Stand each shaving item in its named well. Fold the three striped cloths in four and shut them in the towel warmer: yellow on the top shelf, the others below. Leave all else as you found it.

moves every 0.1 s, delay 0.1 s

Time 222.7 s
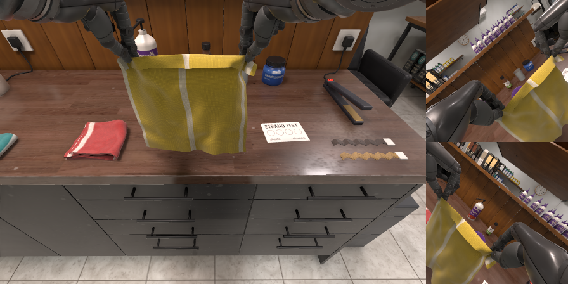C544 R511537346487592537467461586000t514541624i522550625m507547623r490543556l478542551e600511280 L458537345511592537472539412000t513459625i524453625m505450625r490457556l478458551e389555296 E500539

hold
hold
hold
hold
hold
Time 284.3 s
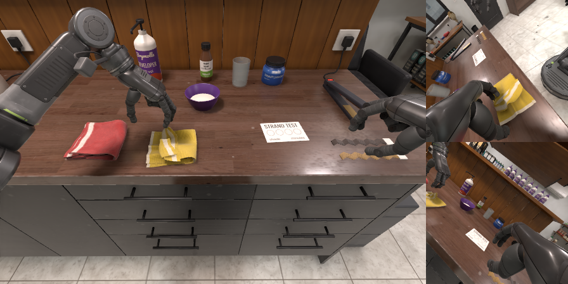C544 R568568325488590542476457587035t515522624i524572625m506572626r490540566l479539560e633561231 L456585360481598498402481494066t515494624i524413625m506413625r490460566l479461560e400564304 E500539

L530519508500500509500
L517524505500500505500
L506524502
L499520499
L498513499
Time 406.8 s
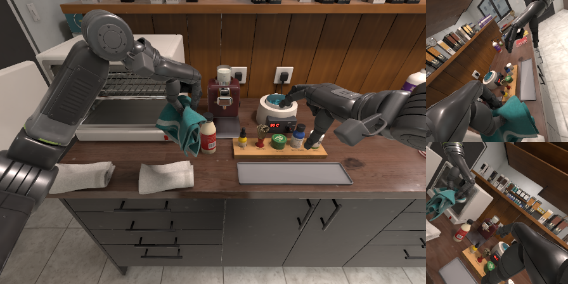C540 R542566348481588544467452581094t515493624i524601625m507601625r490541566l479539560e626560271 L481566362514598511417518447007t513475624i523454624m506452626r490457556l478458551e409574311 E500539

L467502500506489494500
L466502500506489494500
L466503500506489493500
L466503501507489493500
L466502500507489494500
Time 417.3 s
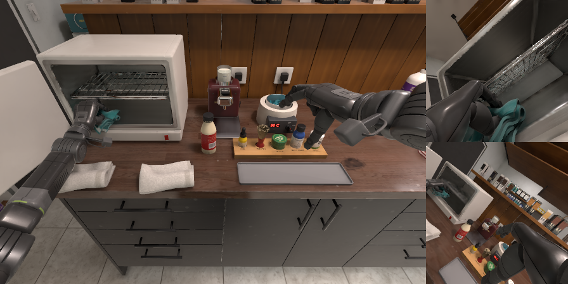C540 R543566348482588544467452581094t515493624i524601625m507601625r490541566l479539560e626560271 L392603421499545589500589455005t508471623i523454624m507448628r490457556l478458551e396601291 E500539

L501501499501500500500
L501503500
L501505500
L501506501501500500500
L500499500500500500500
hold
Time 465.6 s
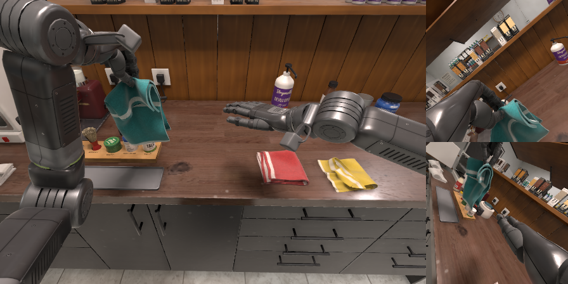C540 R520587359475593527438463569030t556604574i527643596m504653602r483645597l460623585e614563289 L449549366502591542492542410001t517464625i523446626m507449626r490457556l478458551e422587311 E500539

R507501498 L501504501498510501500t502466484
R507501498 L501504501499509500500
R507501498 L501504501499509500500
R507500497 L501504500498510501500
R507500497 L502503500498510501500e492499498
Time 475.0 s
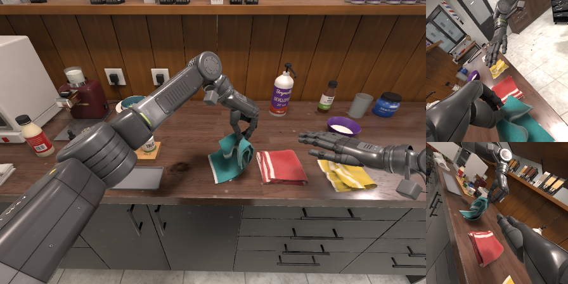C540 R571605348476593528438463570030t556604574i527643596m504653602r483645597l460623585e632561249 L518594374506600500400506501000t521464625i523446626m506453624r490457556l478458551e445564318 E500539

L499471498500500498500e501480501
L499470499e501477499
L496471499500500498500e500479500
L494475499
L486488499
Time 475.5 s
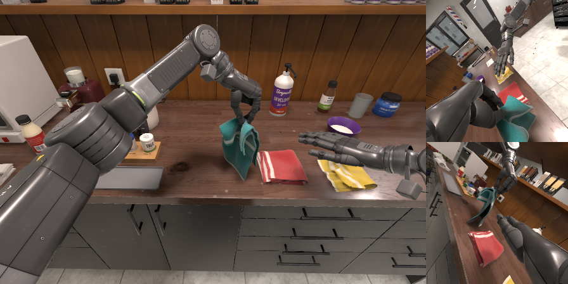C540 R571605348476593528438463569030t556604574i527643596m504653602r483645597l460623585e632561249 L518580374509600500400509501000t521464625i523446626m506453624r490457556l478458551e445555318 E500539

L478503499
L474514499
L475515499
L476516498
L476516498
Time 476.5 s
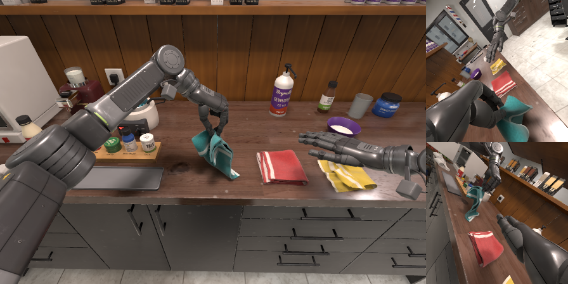C540 R571605348476593528438463570030t556604574i527643596m504653602r483645597l460623585e632561249 L496592374508600500400508501000t521464625i523446626m506453624r490457556l478458551e426565317 E500539

L476515498500500502500
L476515498
L476515499500500502500
L475515499500500503500
L475513499500500504500
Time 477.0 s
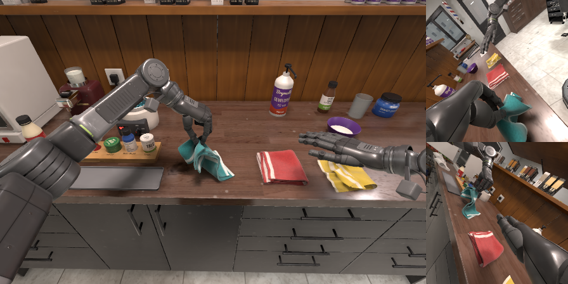C540 R571605348476593528438463569030t556604574i527643596m504653602r483645597l460623585e632561249 L484600374505600500400505501000t521464625i523446626m506453624r490457556l478458551e418570315 E500539

L475512498500500505500
L475512499500500506500
L475511499500500506500
L475511499500500506500
L478510499500500505500
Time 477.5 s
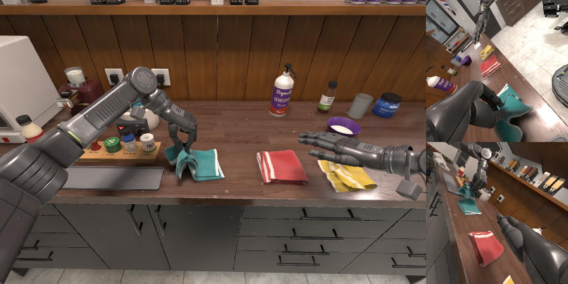C540 R571605348476593528438463570030t556604574i527643596m504653602r483645597l460623585e632561249 L472607373496600500400496501000t521464625i523447626m506453624r490457556l478458551e412572312 E500539

L482508499500500504500
L487505499500500503500
L490503499500500502500
L494501499
L497500499500500501500
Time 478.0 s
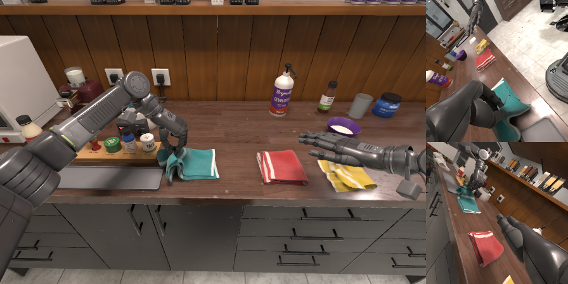C540 R572605348476593528438463569030t556604574i527643596m504653602r483645597l460623585e632561249 L465611373490600500400490501000t521464625i523447626m506453624r490457556l478458551e409573311 E500539

hold
hold
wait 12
L499500499
L501505499
L502511499
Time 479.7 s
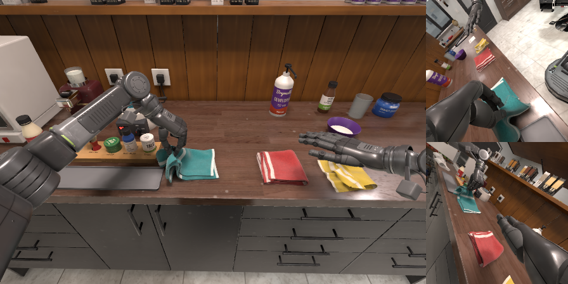C540 R572605348476593528438463570030t556604574i527643596m504653602r483645597l460623585e632561249 L464611373490599500401490501000t521464625i523447626m506453624r490457556l478458551e409573311 E500539

L504514499500500499500
L505513499
L506513499e502504500
L506512499
L504507500
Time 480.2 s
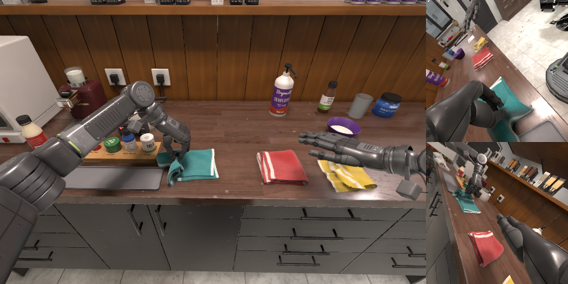C540 R572605348476593528438463570030t556604574i527643596m504653602r483645597l460623585e632561249 L467617373490600500400490501000t521464625i523447626m506454624r490457556l478458551e410576311 E500539

hold
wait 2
Lt498470487i497515494m499509494r500500501
Lt496486494i499502497m500496498r500502504l501502503
Lt494505499i501486501m500481501r500502507l501502506
Lt494513499i500485499m500479501r500502508l501502507
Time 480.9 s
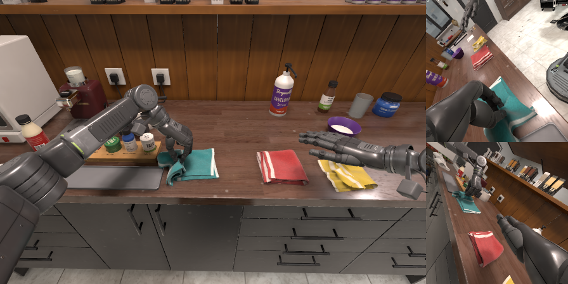C540 R572604348476593528438463570030t556604574i527643596m504653602r483645597l460623585e632561249 L468619374490600500400490501000t521464625i523446626m506452624r490457557l478459552e411576311 E500539

Lt494516500i500486499m500480501
Lt498510500i500493499m500491500r500501503l500501503
Li500498500m500498500r500500502
Lt500500501r500500501l500500501
hold
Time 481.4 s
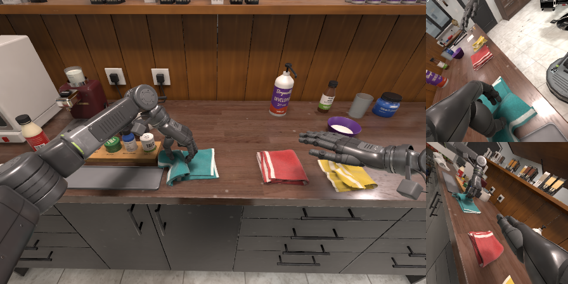C540 R571604348476593528438463570030t556604574i527643596m504653602r483645597l460623585e632561249 L468619374490600500400490501033t515478624i524429625m506429625r490460566l478461559e411576311 E500539

Lt500499500
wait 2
L500497499
L500495499
L501491500
L502489501501500500500
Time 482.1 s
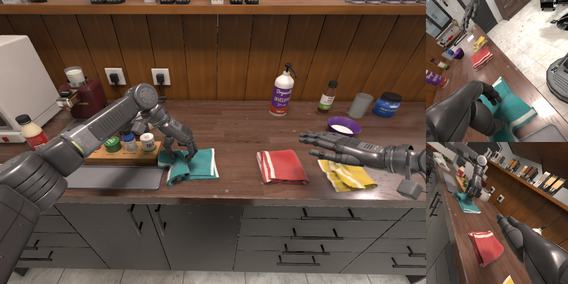C540 R571604348476593528438463570030t556604574i527643596m504653602r483645597l460623585e632561249 L468618374490600500400490501032t515477624i523430625m506430625r490460566l478461560e411576311 E500539

L503486502
L505486502
L506485503
L508486503
L510488503
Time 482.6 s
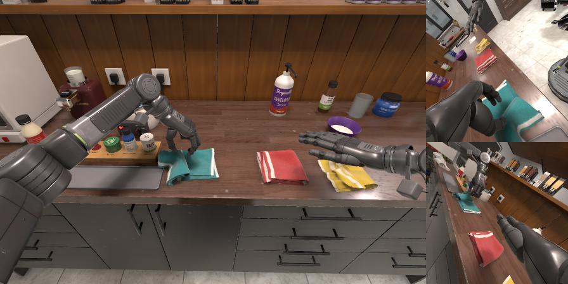C540 R571604348476593528438463570030t556604574i527643596m504653602r483645597l460623585e632561249 L471612375490600501400490501032t515477624i523430625m506430625r490460566l478461560e413573313 E500539

L512491503
L513496503
L514501503
L514505503500500501500
L513506503
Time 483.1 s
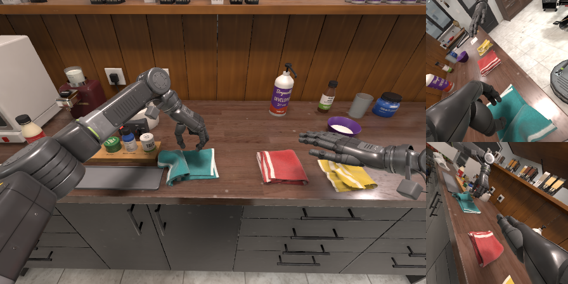C540 R571604348476593528438463570030t556604574i527643596m504653602r483645597l460623585e632561249 L478610377490600500400490501032t515477624i523430625m506430625r490460566l478461560e420570315 E500539

L513506502
L512507502
L512507502
L513507502
L513507503
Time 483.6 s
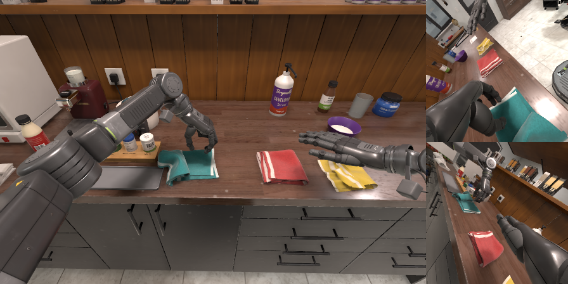C540 R571604348476593528438463570030t556604574i527643596m504653602r483645597l460623585e632561249 L485614379489599500401489501032t515477624i523430625m506430625r490460566l478461560e427571316 E500539

L513508502500500501500
L512507502
L510505502
L508504501
L505502500
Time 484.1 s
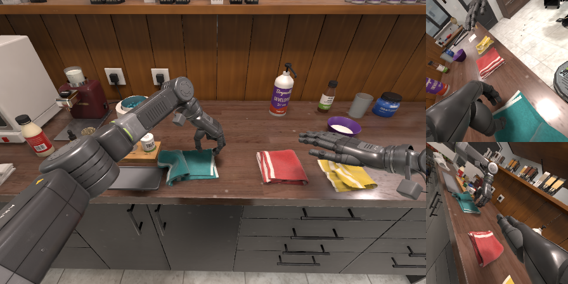C540 R571604348476593528438463570030t556604574i527643596m504653602r483645597l460623585e632561249 L491618381488599500401488501032t515477624i523430625m506430625r490460566l478461560e435571317 E500539

L503501499
hold
L499499499
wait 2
L499499499
hold
L499501499
L499504499
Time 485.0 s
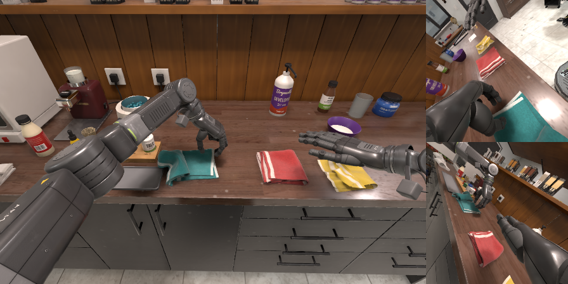C540 R571604348476593528438463569030t556604574i527643596m504653602r483645597l460623585e632561249 L493618381488599500401488501032t515477624i523430625m506430625r490460566l478461560e438571317 E500539

L498507500501499500500
L498510501
L498511501500499500500
L498511501
L498511501500499499500
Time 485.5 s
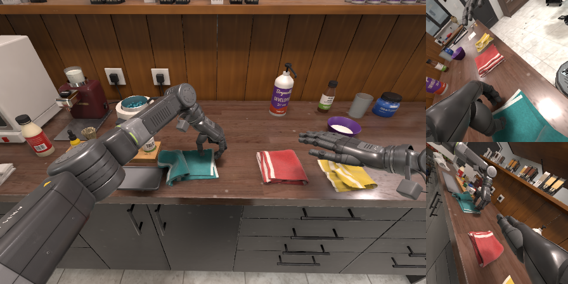C540 R571604348476593528438463570030t556604574i527643596m504653602r483645597l460623585e632561249 L492623382488599500401488500032t515477624i523430625m506430625r490460566l478461560e438573317 E500539

L498511500
L498510500
L498508500500499500500
L499505500
L498503500
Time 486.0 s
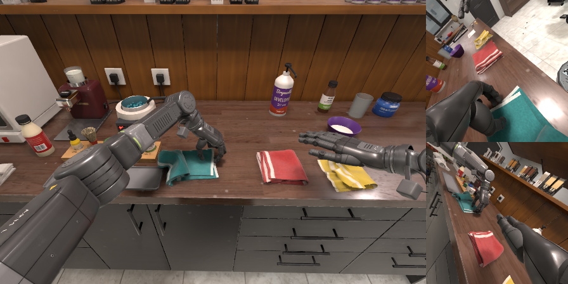C540 R571604348476593528438463570030t556604574i527643596m504653602r483645597l460623585e632561249 L492629382489599500401489499032t515477624i523430625m506430625r490460566l478461560e440575316 E500539

hold
hold
hold
L499500499
L499501499
L499502499
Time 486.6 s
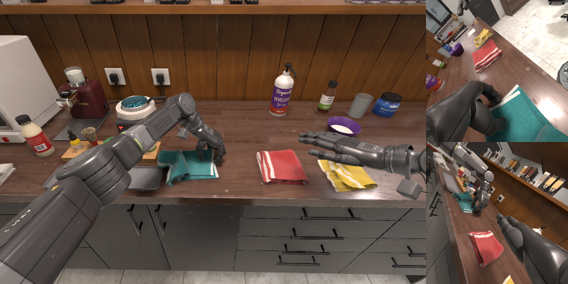C540 R571604348476593528438463570030t556604574i527643596m504653602r483645597l460623585e632561249 L492630383489599500401489498032t515477624i523430625m506430625r490460566l478461560e440576316 E500539

L499502499
L499503498
L499503498m500500501
L498503499
hold
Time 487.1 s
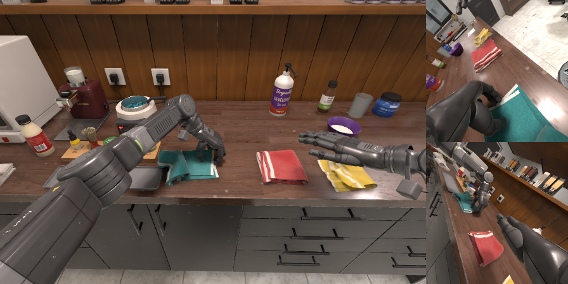C540 R571604348476593528438463569030t556604574i527643596m504653602r483645597l460623585e632561249 L492631383489599500401489498031t515477624i523430625m506430625r490460566l478461560e440576316 E500539

hold
Lm501499501
hold
Lt501500501i501499501m501498501
Lm500498501
Li501498501
Li500498500
Lt500495499i500503500m500502500
Lt500492499i500506500m500505500
hold
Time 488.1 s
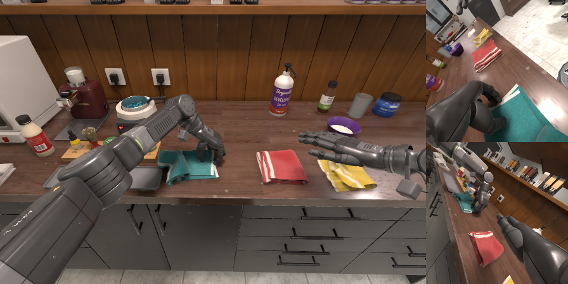C540 R571604348476593528438463569030t556604574i527643596m504653602r483645597l460623585e632561250 L492631383489599500401489498028t515475625i524432626m507432625r490460566l478461560e441576317 E500539

Li500506500m500505500
Lt500496500i500506500m500505500
Li500506500
Lt500495500i500506500m500505500
L498503499t500494500i500506500
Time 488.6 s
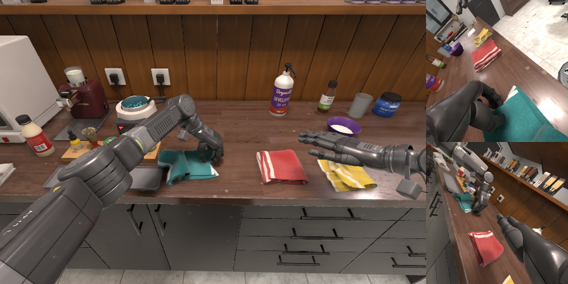C540 R571604348476593528438463569030t556604574i527643596m504653602r483645597l460623585e632561250 L492631383489599500401489498014t515469625i524441626m507439625r490460566l478461560e441576316 E500539

Li500506499m500505500
Lt499498499i500507499m500505500
Li499506499m500505500
Li499506499m500505500
L498502498i499505499m499505500
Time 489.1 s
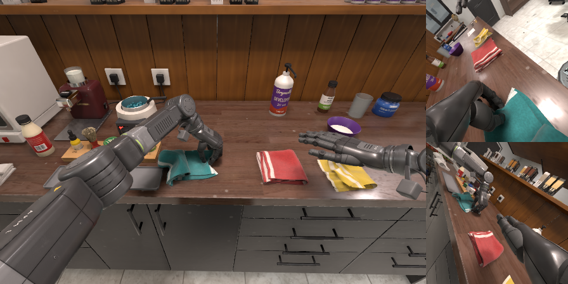C540 R571604348476593528438463569030t556604574i527643596m504653602r483645597l460623585e632561250 L492631383489599500401489498008t515470625i524449626m507445625r490460566l478461560e441576317 E500539

Lm499506500
Lm500506499
L497503499t501490498i499503499m500503498
Lt502477493i497508496m499508495r500500498l500500498
Lt503467487i495513494m498512492r500500497l501500497
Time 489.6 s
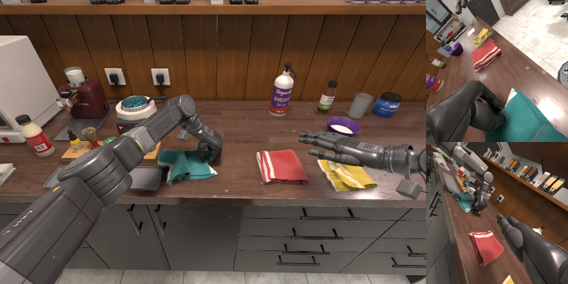C540 R571604348476593528438463569030t556604574i527643596m504653602r483645597l460623585e632561250 L492631383489599500401489498005t515471625i524452625m507450625r490460566l478461560e441576316 E500539

Lt504464485i495515493m498514492r500500497
L499502499r500500497l501499497
Lm497514492r500500497
L499503499t504465485i495515493m497515492l501500498
Lr500499497l500500498
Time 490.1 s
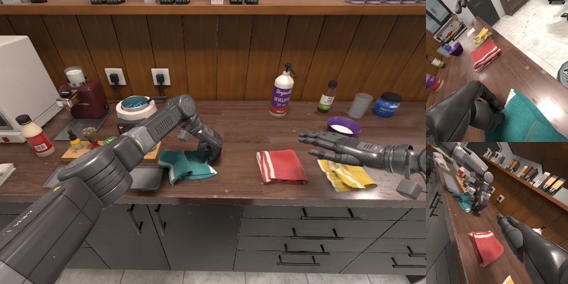C540 R571604348476593528438463569030t556604574i527643596m504653602r483645597l460623585e632561250 L492631383489599500401489498001t515468625i523453625m507450625r490460561l479460555e441576317 E500539

Ll500500498
L499502499r500499497l500500498
Ll500499498
Lr500499498
L498503499
Lr500499499l500499499
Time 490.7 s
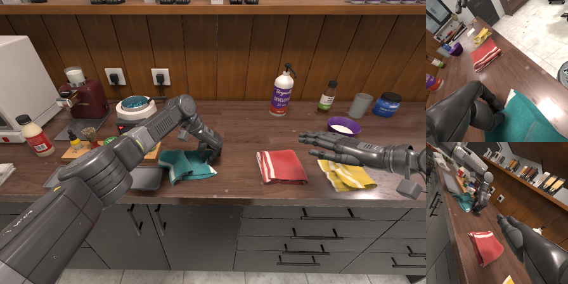C540 R571604348476593528438463569030t556604574i527643596m504653602r483645597l460623585e632561250 L492631383489599500401489498001t515468625i523453624m507451625r490458557l478459552e441576317 E500539

Lr500499499
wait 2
L499498499500500499500
L500493499
L501486499500500498500
L502480498500500497500
L502475498500500496500
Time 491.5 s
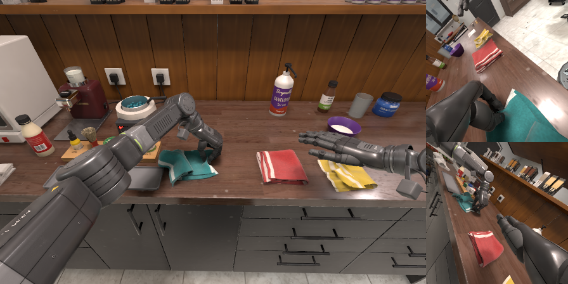C540 R571605348476593527438463570030t556604574i527643596m504653602r483645597l460623585e632561249 L492629383490599500401490498001t515468625i523453624m507451625r490457556l478458551e440576316 E500539

L502473498500500496500m498515491
L504472498500500496500
L506473498500500497500
L507474498500500497500
L509474497500500496500
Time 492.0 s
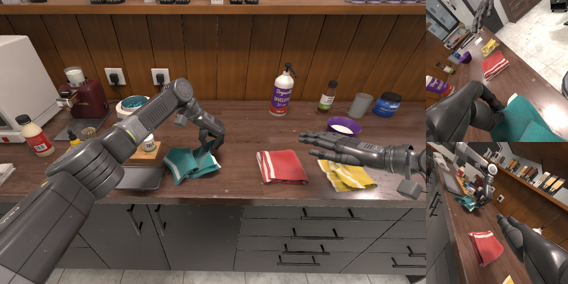C540 R571604348476593528438463570030t556604574i527643596m504653602r483645597l460623585e632561249 L495616382496600500400496498001t515468625i523453624m506451625r490457556l478458551e437572317 E500539

L509474497500501496500
L509474497500501496500
L508474497500501496500
L508475497500501496500
L508474497500501497500
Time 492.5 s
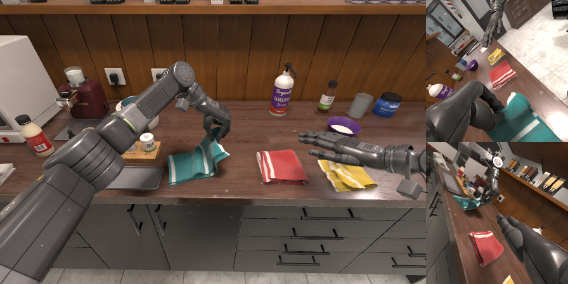C540 R571604348476593528438463570030t556604574i527643596m504653602r483645597l460623585e632561249 L500604382503600500400503499001t515468625i523453624m506451625r490457556l478458551e439568318 E500539

L509474497500500497500e505485501
L509475497500500496500
L508474498501501496500
L507474497500501496500
L507473497500500496500
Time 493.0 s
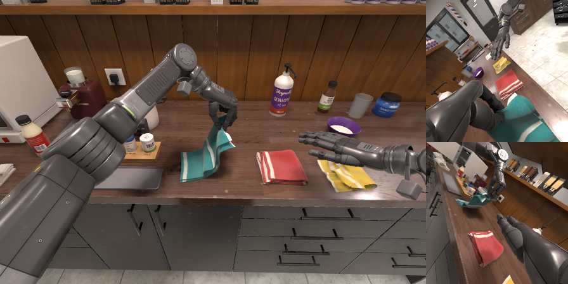C540 R571605348476593528438463569030t556604574i527643596m504653602r483645597l460623585e632561249 L505591381509600500400509500001t515468625i523453624m506451625r490457556l478458551e441562318 E500539

L507474497500500496500
L506474498500500496500
L506473498500500496500
L506473497500500496500
L505474497500500496500
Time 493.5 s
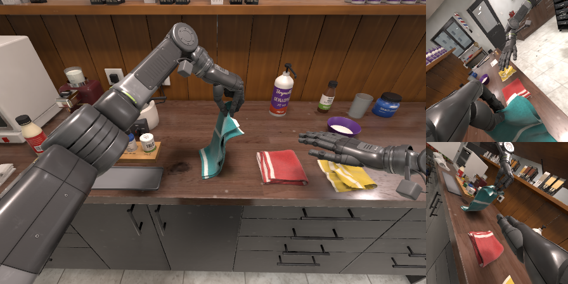C540 R571605348476593528438463570030t556604574i527643596m504653602r483645597l460623585e632561249 L509578380516599500401516501001t515468625i523453625m506451626r490457556l478458551e444555318 E500539

L505474497500500496500e506482499
Re501499500 L506473497500500496500e507479498
L506473497501500497500e508479497
L505477497500500497500e509483496
L504480497500500497500e508484497
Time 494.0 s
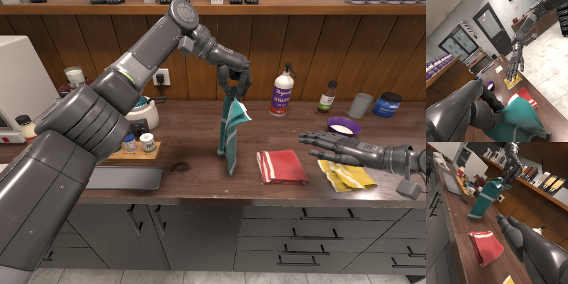C540 R571605348476593528438463569030t556604574i527643596m504653602r483645597l460623585e632561249 L513565380522598500402522501001t515467625i523453625m506451626r490457556l478458551e447547317 E500539

L502486498e507488496
L501490498500500498500e505492498
hold
hold
L498498499
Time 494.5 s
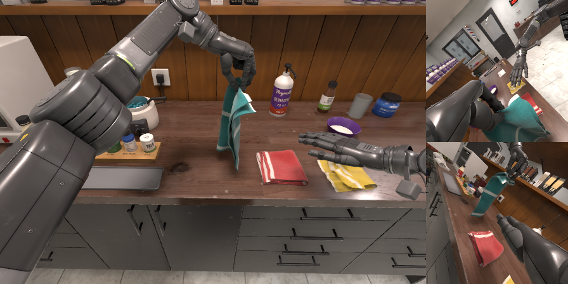C540 R571605348476593528438463570030t556604574i527643596m504653602r483645597l460623585e632561250 L515559379525597499403525501000t515467625i523453625m506451626r490457556l478458551e449541316 E500539

hold
hold
hold
hold
hold
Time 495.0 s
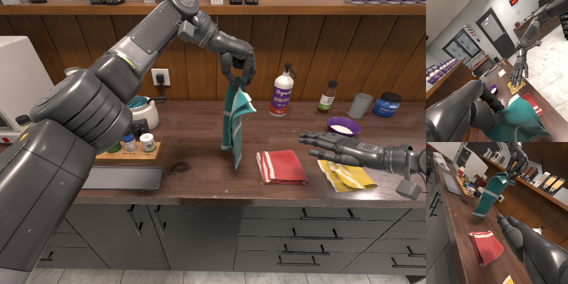C540 R571605348476593528438463569030t556604574i527643596m504653602r483645597l460623585e632561249 L515559379525597500403525501000t515467625i523453625m506451626r490457556l478458551e449541316 E500539

L497499498
hold
hold
L499499498
hold
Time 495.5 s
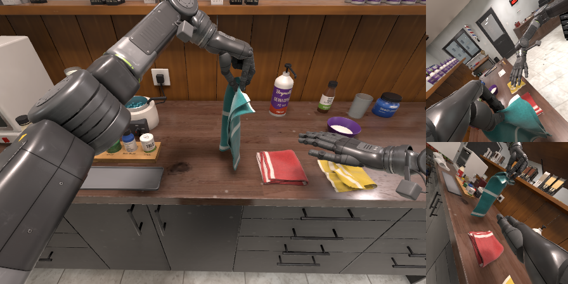C540 R571605348476593528438463570030t556604574i527643596m504653602r483645597l460623585e632561249 L514559379525597500403525501000t515467625i523453625m506451626r490457556l478458551e449541316 E500539

hold
hold
hold
hold
hold
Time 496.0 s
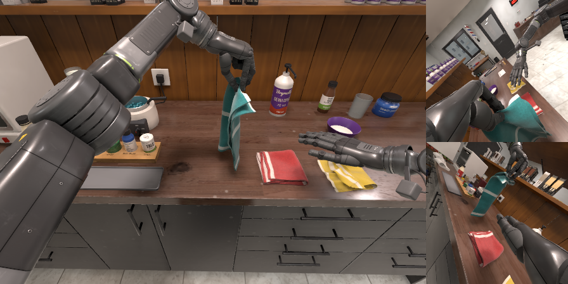C540 R571605348476593528438463570030t556604574i527643596m504653602r483645597l460623585e632561249 L514559379525597500403525501000t515467625i523453625m506451626r490457556l478458551e449542316 E500539

hold
hold
hold
hold
hold
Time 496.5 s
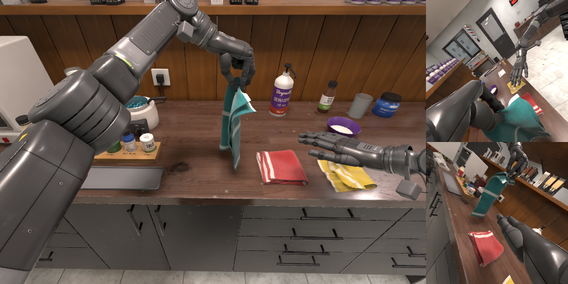C540 R571605348476593528438463570030t556604574i527643596m504653602r483645597l460623585e632561249 L514559379525597500403525501000t515467625i523453625m506451626r490457556l478458551e449542316 E500539

hold
hold
hold
hold
hold
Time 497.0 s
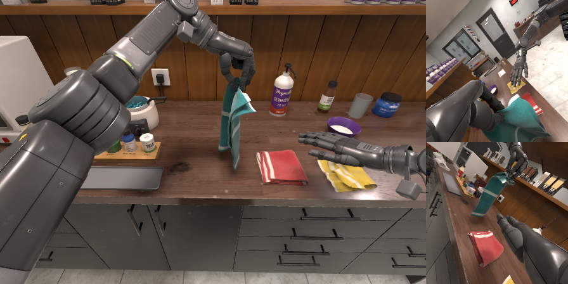C540 R571605348476593528438463569030t556604574i527643596m504653602r483645597l460623585e632561249 L514559379525597500403525501000t515467625i523453625m506451626r490457556l478458551e449542316 E500539

hold
hold
hold
hold
hold
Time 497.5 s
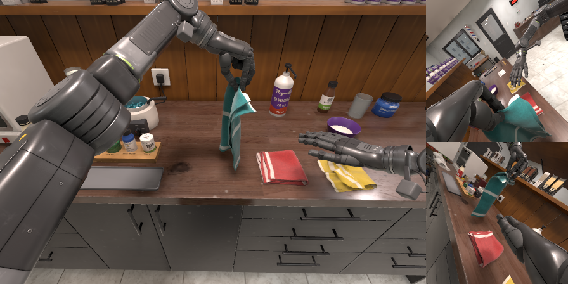C540 R571605348476593528438463570030t556604574i527643596m504653602r483645597l460623585e632561249 L514559379525597500403525501000t515467625i523453625m506451626r490457556l478458551e449542316 E500539

hold
L494499498
L489499497
L483500497
L479500496
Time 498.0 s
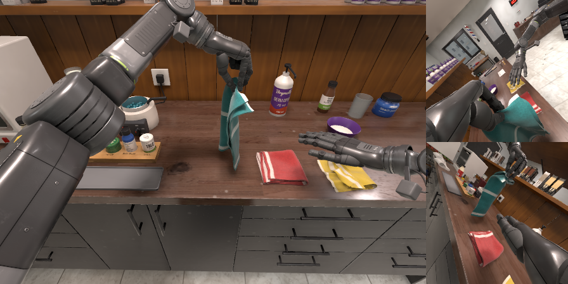C540 R571605348475593528438463570030t556604574i527643596m504653602r483645597l460623585e632561249 L512559379525597500403525501000t515467625i523453625m506451626r490457556l478458551e446542317 E500539

L475501496500500499500
L474500496
L473500496500500499500
L473500496500500499500
L473501496
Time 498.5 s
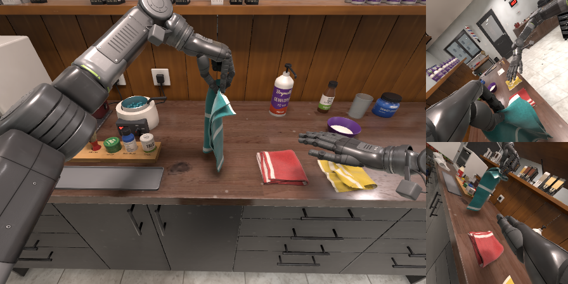C540 R571605348476593528438463569030t556604574i527643596m504653602r483645597l460623585e632561249 L500560378526597500403526501000t515467625i523453625m506451626r490457556l478458551e433547317 E500539

L473501496500501499500e477504497
L473500496
L472499496500500499500
L473500496500500498500
L473501496
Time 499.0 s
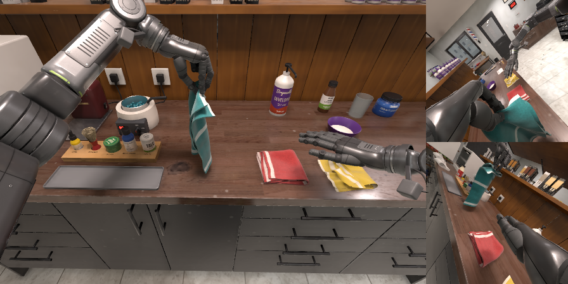C540 R571604348476593528438463569030t556604574i527643596m504653602r483645597l460623585e632561249 L487560376528596500404528501000t515467625i523453625m506451626r490457556l478458551e421549316 E500539

L473501496
L474501496
L474503496
L474504496
L474506496
